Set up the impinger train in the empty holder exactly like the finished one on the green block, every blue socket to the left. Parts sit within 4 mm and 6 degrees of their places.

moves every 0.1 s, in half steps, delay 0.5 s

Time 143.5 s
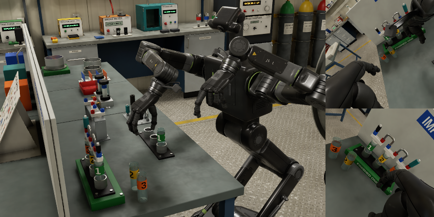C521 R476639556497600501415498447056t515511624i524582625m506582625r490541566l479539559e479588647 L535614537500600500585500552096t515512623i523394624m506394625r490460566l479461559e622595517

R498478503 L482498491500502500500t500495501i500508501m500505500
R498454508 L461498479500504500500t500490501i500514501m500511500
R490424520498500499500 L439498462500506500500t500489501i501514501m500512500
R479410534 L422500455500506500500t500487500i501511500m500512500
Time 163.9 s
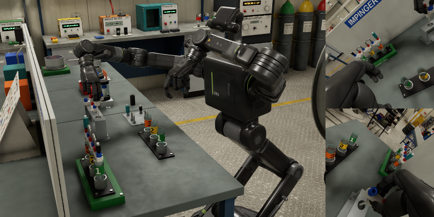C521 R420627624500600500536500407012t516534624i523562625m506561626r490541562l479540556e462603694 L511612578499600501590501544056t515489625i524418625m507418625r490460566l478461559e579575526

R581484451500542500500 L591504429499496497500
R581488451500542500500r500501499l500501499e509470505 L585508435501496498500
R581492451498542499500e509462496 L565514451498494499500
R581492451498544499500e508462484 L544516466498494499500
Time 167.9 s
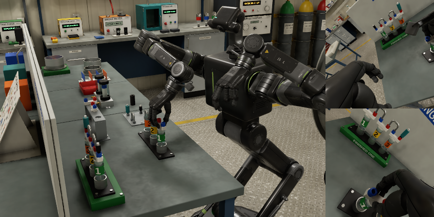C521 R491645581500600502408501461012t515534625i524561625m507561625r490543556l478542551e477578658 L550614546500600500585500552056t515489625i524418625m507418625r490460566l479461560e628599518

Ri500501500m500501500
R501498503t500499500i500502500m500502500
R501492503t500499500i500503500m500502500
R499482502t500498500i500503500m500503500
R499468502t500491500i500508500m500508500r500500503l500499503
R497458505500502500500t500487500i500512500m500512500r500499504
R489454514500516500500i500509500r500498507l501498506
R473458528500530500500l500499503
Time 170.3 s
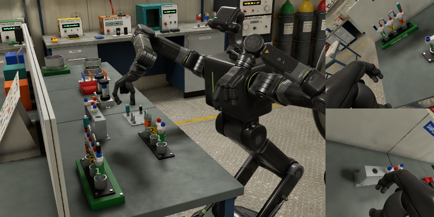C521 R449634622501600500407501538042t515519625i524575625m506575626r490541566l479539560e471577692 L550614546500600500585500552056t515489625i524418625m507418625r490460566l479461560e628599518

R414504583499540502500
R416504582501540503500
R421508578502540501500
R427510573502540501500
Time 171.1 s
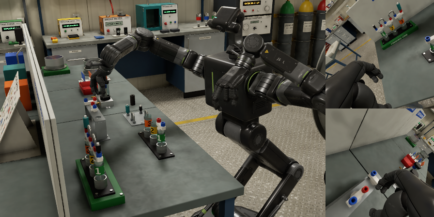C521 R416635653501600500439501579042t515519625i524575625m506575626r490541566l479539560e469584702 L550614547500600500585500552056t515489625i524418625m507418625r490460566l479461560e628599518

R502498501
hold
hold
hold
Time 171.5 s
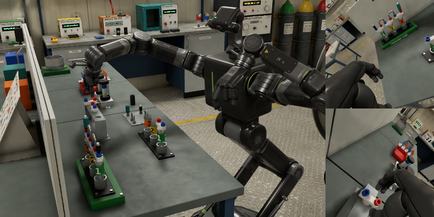C521 R405638663501600499461501592042t515519625i524575625m506575626r490541566l479539560e467587699 L549614547500600500585500552056t515489625i524418625m507418625r490460566l479461560e628600518

hold
R501498498
hold
hold
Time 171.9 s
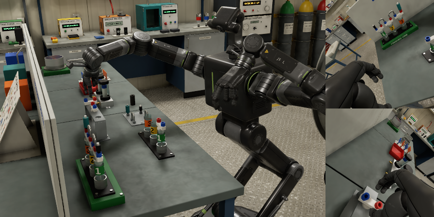C521 R405638663500600500463500593042t515519625i524575625m506575626r490541566l479539560e467587698 L550614547500600500585500552056t515489625i524418625m507418625r490460566l479461560e628600518

hold
R501514503t500504500i500497500m500496500
R502530504t500507500i500495500m500494500
R502542504i500495500
R501542503t500506500i500495500m500494500
R501536503t500506500i500495500m500494500
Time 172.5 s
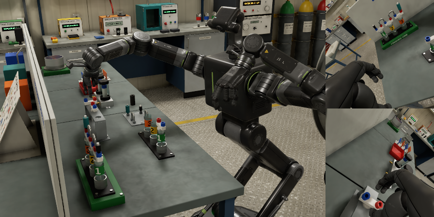C521 R405638663500600500463500593042t515519625i524575625m506575626r490541566l479539560e467587698 L550614547500600500585500552056t515489625i524418625m507418625r490460566l479461560e628600518

R501524503t500506500i500495500m500494500
R502510501t500506500i500495500m500494500
R502502501t500506500i500494500m500494500
Rt500506500i500494500m500494500
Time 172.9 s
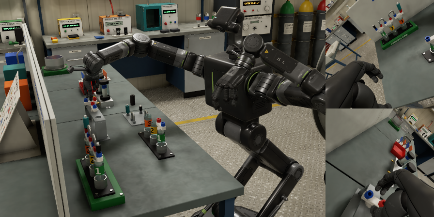C521 R405644663500600500463500593030t515525625i524571625m506570626r490541566l479539560e467589699 L550614547500600500585500552056t515489625i524418625m507418625r490460566l479461560e628600518

Rt500501499i500494500m500499499
Rt500508498i499497499m500496498r500500499
R502498501t501516494i499494497m500493496r500500497l500500498
R502488501t502524491i498491496m500489495l501500497
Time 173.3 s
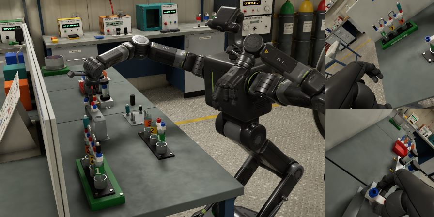C521 R405648664500600500463500593017t515531625i524564626m506563626r490541566l479539560e466591699 L550614547500600500585500552056t515489625i524418625m507418625r490460566l479461560e628600518

R502472501t502524491i498490496m499488495r500500497
R500446500t502522492m499488495r500500497l501501497e509472494
R502424501r500500497
R502402501r500500497l500500498
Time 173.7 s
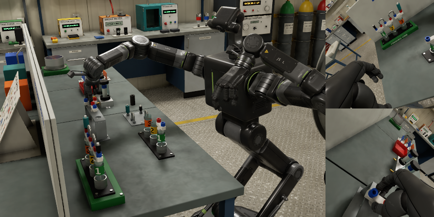C521 R405648664500600500463500593014t515533625i524562626m506561626r490541565l478539559e466591699 L550614547500600500585500552056t515489625i524418625m507418625r490460566l479461560e628600518

R506392499500498500500r500500497l500500498
R513408490500484500500
R527434479500470500500r500501497l500501498
R549458462500460500500e518472528
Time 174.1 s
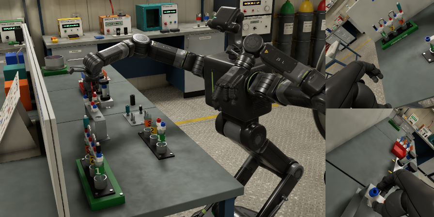C521 R405640664500600500463500593013t515534625i523562625m506561626r490541561l479540555e467587699 L549614547500600500585500552056t515489625i524418625m507418625r490460566l479461560e628599518

R569466449500458500500e519470526
R583476438500456500500r499501499l500501499e516474519
R587482431500456500500e514478511
R587488431498458499500e511484505
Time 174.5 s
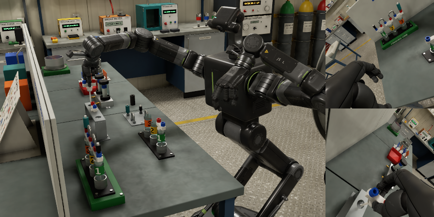C521 R406624662500600500457500590013t515534625i523562625m506561626r490541559l479540553e469582698 L550614546500600500585500552056t515489625i524418625m507418625r490460566l479461560e628599518

R587490431498458499500r500501499l500501499e509484496
R587494431499458497500e508484491
R587494431500458500500
R587498431500458500500
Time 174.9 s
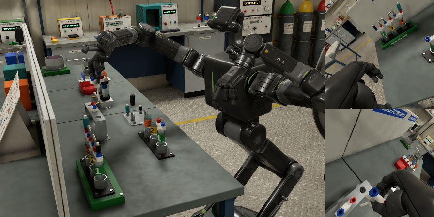C521 R421618650500600500431500572013t515534625i523562625m506561626r490542557l478541552e473576703 L550614547500600500585500552056t515489625i524418625m507418625r490460566l479461560e628599518

R587498431498458499500
R587498431499458497500e506484471
R587498431501456498500e508480467
R587500431500456500500e508482460
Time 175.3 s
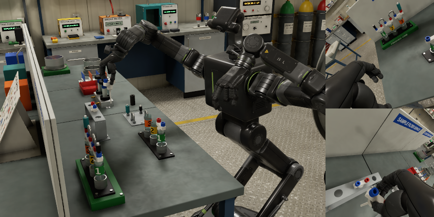C521 R436617638500600500415500553013t515534625i523562625m506561626r490543556l478542551e474573703 L550614547500600500585500552056t515489625i524418625m507418625r490460566l479461560e628600518

R587502431498458499500e506486459
R586504433498458499500e507488455
R584504432498458499500e508488453
R579506436500458500500
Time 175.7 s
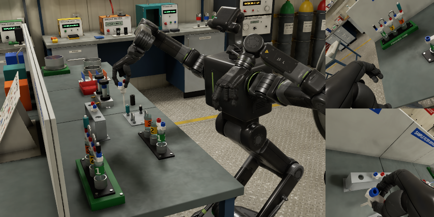C521 R453617625500600500404500528013t515534625i523562625m506561626r490543556l478542551e475571698 L550614546500600500585500552056t515489625i524418625m507418625r490460566l479461560e628600518

R574510440501458498500
R558514456501458498500
R538516472498460499500
R518512490498472499500
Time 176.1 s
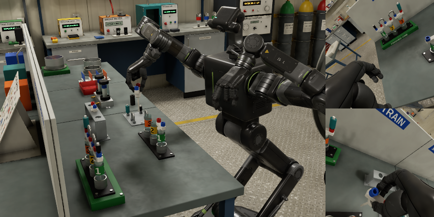C521 R469618611500600500400500499013t515534625i523562625m506561626r490543556l478542551e477567690 L550614546500600500585500552056t515489625i524418625m507418625r490460566l479461560e628599518

hold
R499498502
hold
hold
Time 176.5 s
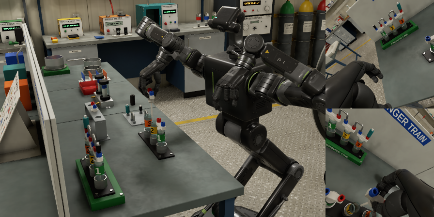C521 R483621600500600501405500468013t515534625i523562625m506561626r490543556l478542551e477568681 L550614546500600500585500552056t515489625i524418625m507418625r490460566l479461560e628599518

R501512503501496503500
R501530503501494506500
R501554503501494506500e492514490
R501568503e490518487
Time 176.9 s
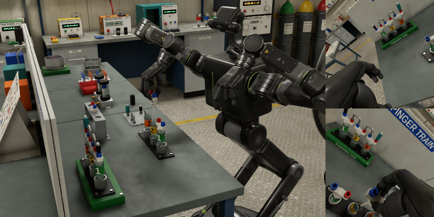C521 R484622599500600500407500463013t515534625i523562625m506561626r490543556l478542551e476568682 L550614547500600500585500552056t515489625i524418625m507418625r490460566l479461560e628599518

R501574503e486524484
R501568503e487526483
R499554502
R499540502
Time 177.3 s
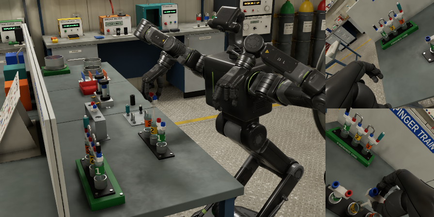C521 R484627599498600501408498460013t515534625i523562625m506561626r490543556l478542551e475570681 L550614546500600500585500552056t515489625i524418625m507418625r490460566l479461560e628599518

R499528502
R501522503
R501514503
R501508503
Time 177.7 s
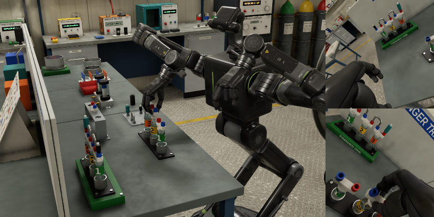C521 R484639599497600501408498460013t515534625i523562625m506561626r490543556l478542551e473574679 L550614546500600500585500552056t515489625i524418625m507418625r490460566l479461560e628599518

R499504502
hold
hold
Rt500511497i500495499m500494498
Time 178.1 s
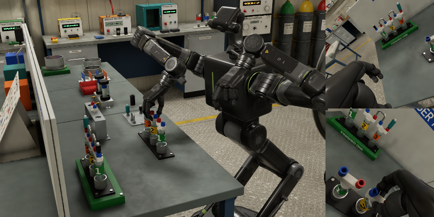C521 R484645599497600501408498460013t515534625i523562625m506561626r490543556l478542551e472577676 L550614546500600500585500552056t515489625i524418625m507418625r490460566l479461560e628599518

R499498502t501500500i500499500m500499500
Rt500499500i500501500m500501500
Rt500499500i499502500m500502500
R501492503t500499500i500503500m500502500
R501482503t500498500i500503500m500503500
R501468503t500491500i500508500m500508500r500500503l501498502
R497458505t500487499i500512500m500512499r500499504l500499502
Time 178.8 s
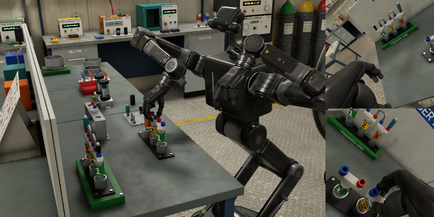C521 R484646599497600501408498460015t515532625i524562625m506561626r490543556l478542551e472577676 L550614546500600500585500552056t515489625i524418625m507418625r490460566l479461560e628599518

R487452510i500509500r500498507l500499504
R469454521i500504500l500499503e504484543
R443462535498502499500t500498500r500501503l501498504
R419472551r500500502l501498503
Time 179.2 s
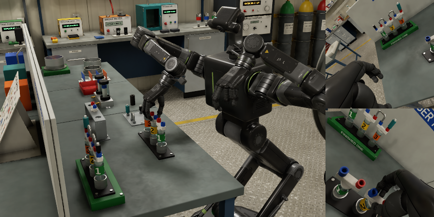C521 R484644599498600501408498460020t515530625i523566625m506565626r490543556l478542551e472577677 L550614546500600500585500552056t515489625i524418625m507418625r490460566l479461560e628599518

R406482562r500500502l501499504
R402490564500502500500r500499503l500500502
R402496564r500499501e496530582
R401500561501502498500r500499501l500500501e500530577
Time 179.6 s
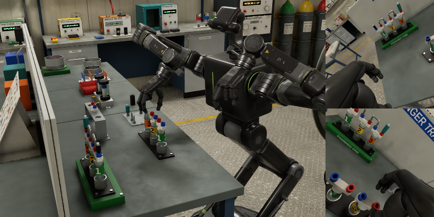C521 R481635601497600501408498460042t515518624i523576625m506576625r490541563l478540555e473574681 L550614546500600500585500552056t515489625i524418625m507418625r490460566l479461560e628599517

R401500561e503530572
R402500564498502499500e503534563
R402502564e506530555
R402504564
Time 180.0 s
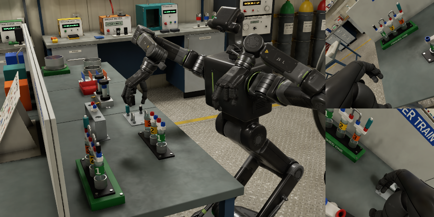C521 R463632612498600501408499461043t515518624i523575625m506576625r490541566l479539559e471578698 L550614547500600500585500552056t515489625i524418625m507418625r490460566l479461560e628599517

R401506561500502500500
R401506561
R408510558500502500500
R414514555
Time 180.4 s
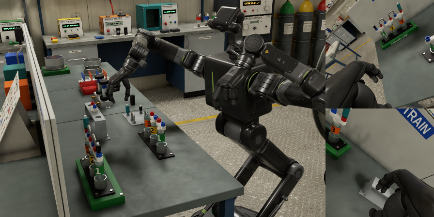C521 R441633626499600500407499462042t515518624i523575625m506576625r490540566l479539560e471586715 L550614547500600500585500552056t515489625i524418625m507418625r490460566l479461560e628599518

R434518542500502500500e502514513
R457518528e500508504
R480512514e499506502
Re499506502
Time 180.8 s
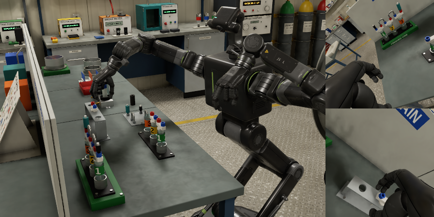C521 R425634636500600500407500463042t515518624i523575625m506576625r490540566l479539560e472590720 L550614547500600500585500552056t515489625i524418625m507418625r490460566l479461560e628600518

hold
hold
hold
R500514500t500505500i500495500m500495500
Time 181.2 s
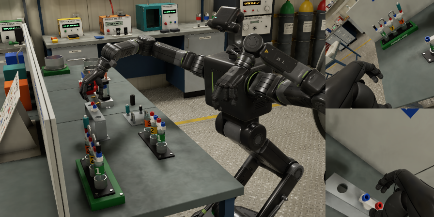C521 R413637644500600500407500464042t515518624i523575625m506576625r490540566l479539560e472594723 L550614547500600500585500552056t515489625i524418625m507418625r490460566l479461560e628599518

R500530500
R502544501498500499500t500505500i500495500
R502544501t500504500i500495500m500495500
R502536501t500504500i500495500
R500524500t500504500i500495500m500495500e500500500
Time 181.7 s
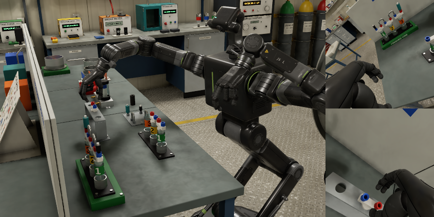C521 R413638644500600500407500464042t515518624i523575625m506576625r490540566l479539560e472594723 L550614547500600500585500552056t515489625i524418625m507418625r490460566l479461560e628599518

Rt500504500i500495500m500495500e502496501
Rt500504500i500495500m500495500
Rt499504500i500494500m500495500
R502498501t499504500i500494500m500495500
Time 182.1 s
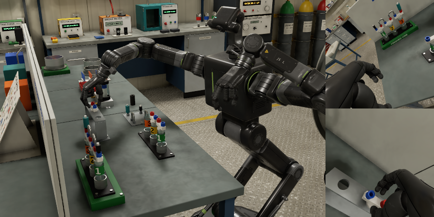C521 R413646644500600499407500464030t515524624i523568626m506569625r490540566l479539560e472597724 L550614547500600500585500552056t515489625i524418625m507418625r490460566l479461560e628599518

Rt500504500i500494500m500495500
R502498501t500501500i500498500m501500500
R502488501t501509497i499495498m500497498r500500499l500501499
R502474501t502517494i499492496m499493496r500500497l501500497
